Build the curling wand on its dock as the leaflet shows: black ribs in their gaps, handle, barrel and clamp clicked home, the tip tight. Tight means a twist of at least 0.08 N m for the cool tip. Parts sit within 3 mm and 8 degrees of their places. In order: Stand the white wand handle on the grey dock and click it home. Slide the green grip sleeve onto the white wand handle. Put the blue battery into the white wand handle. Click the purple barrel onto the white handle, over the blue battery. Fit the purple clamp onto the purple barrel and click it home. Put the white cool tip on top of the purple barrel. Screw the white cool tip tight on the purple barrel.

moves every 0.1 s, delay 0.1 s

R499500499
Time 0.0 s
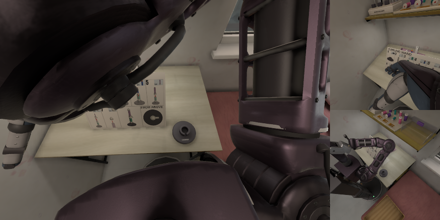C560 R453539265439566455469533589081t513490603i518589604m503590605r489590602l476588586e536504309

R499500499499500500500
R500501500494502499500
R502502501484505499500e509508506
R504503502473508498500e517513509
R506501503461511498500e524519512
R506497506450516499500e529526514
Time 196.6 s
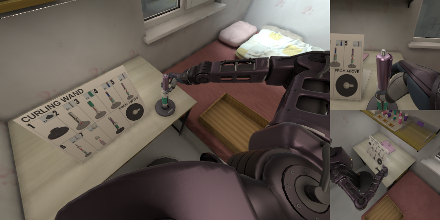C560 R501604341444579474458500591029t513517605i520558606m505559606r492535547l482535543e592548303

R499477499
R499473499
R499473499
R499473499
R499472499
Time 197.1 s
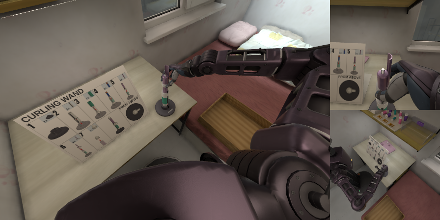C560 R501592341444579474458500591029t513517605i520558606m505559606r492535547l482535543e593543301

R499472499e502487496
R499473499e502488496
R499474499e502490496
R499476499e502491496
R499483499
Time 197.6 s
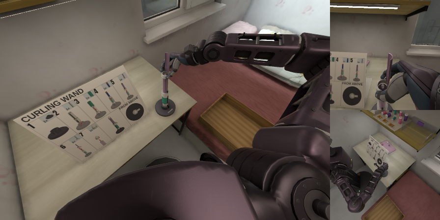C560 R501580341444579474458500591029t513517605i520558606m505559606r492535547l482535543e594538299

R499490499
R499496499
hold
hold
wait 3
R498501499501498499500
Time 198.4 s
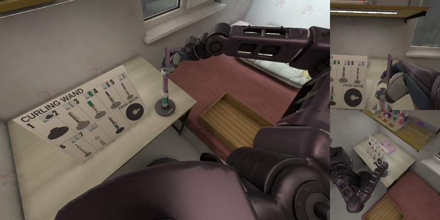C560 R501576341444579474458500591029t513517605i520558606m505559606r492535547l482535543e594536299

R498502499502496499500
R498505499502496499500
R499507499
R499509499
R499511499
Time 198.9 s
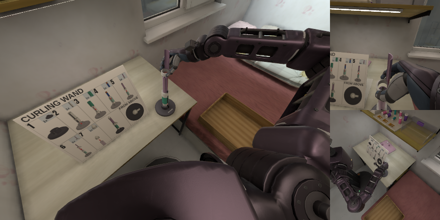C560 R501579341446580473454499589029t513517605i520558606m505559606r492535547l482535543e594537299

R499515499
R499519499
R499523499
R499525499
R499527499t502513497r499501500
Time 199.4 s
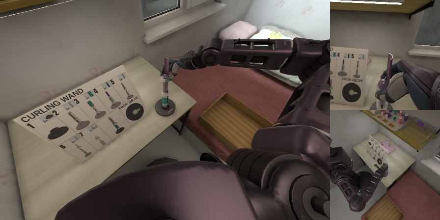C560 R501589341446580473454499589029t513517605i520558606m505559606r492535547l482535543e593541301

R499528499
R499528500e497508504
R499527500
R499523499
R499519499
